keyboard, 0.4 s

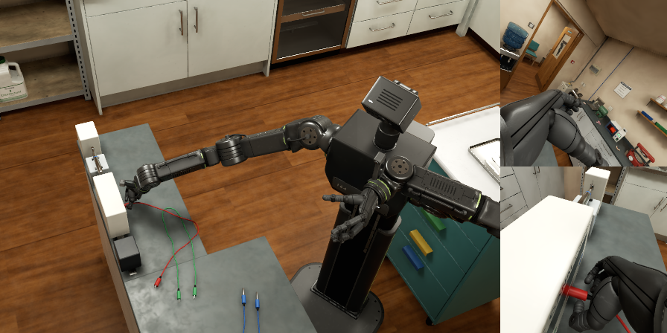R -332 1631 1246, -31 86 -41, -27 33 90, 18, tips 13 18 90, 14 61 91, 5 37 62, -8 34 55, -18 33 50. L 253 1004 764, -98 18 -11, -11 -1 99, 81, tips 13 10 103, 18 -89 104, 3 -90 105, -11 -90 102, -24 -88 86. Base. Camera 1670, 5 74 67, 100 -7 0

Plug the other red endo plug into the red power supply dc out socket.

R> d30 r19 s22 i1 q8 j3
